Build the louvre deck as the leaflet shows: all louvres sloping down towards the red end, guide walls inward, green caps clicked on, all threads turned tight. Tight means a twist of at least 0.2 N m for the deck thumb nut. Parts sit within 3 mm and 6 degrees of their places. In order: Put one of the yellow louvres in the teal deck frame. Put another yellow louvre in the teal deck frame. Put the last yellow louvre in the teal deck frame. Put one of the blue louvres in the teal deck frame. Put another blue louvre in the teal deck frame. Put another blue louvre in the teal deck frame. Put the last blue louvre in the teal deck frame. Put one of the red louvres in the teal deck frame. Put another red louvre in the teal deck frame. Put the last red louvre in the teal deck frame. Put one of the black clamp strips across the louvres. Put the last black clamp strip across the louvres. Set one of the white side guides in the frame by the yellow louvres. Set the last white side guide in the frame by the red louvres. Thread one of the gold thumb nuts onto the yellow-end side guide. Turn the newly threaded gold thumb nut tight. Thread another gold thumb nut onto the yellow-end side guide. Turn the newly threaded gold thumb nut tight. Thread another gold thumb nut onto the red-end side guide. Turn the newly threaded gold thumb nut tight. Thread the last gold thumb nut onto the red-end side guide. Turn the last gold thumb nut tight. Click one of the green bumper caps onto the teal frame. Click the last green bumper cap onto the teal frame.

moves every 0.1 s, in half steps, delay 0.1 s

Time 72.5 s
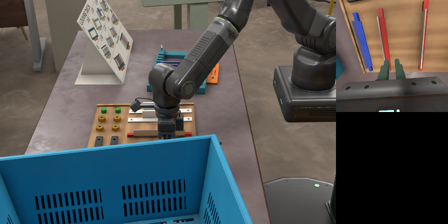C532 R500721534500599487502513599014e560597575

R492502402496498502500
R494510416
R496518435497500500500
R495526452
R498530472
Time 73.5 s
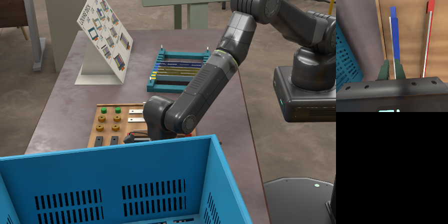C532 R498729508500599485501515599014e559615559

hold
hold
R502498504
R502498507
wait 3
R500510500
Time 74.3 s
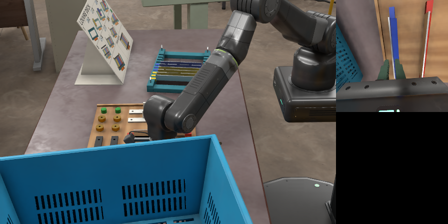C532 R498729509500599485501515599014e559614559

R500522500
R502526501
R502518504
R502510504
R502502501
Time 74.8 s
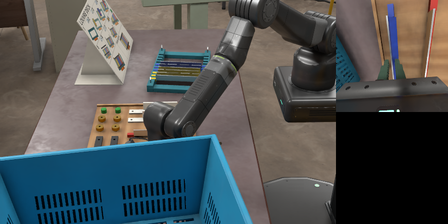C532 R497734509500599485501515599014e558617558

hold
R502498501500500500486
hold
hold
hold
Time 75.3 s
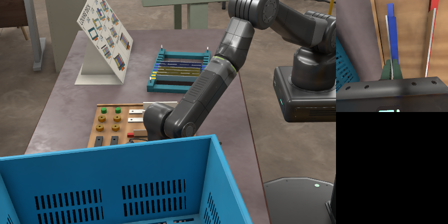C532 R497735509500599485501515599003e557618558

hold
R502498501
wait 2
R502472501
R502444504
R503422517
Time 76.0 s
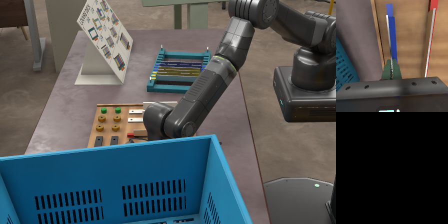C532 R497733508500599485501515599002e558617559

R505420534
R507432562502502501500
R511454587
R512476605503502500500
R512490613504502501500
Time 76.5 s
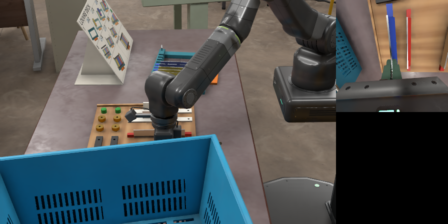C532 R499716521499599485502515599002e562601568

R512496613504502501500
R513498614
R513498614503502500500
R513498614504502501500
R512498613504502501500
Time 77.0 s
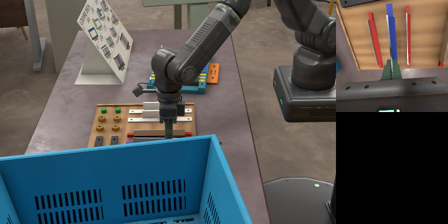C532 R502715550499599487503513599002e562590583

R513498614
R512498615503502500500
R513498614504504501500
R512498613
R512498613
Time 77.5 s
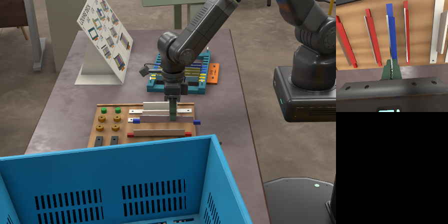C532 R505715580498600490506510599002e562583597

R512498615503502500500
R513498614504502501500
R513498614504502501500
R513500614504502501500
R512498613
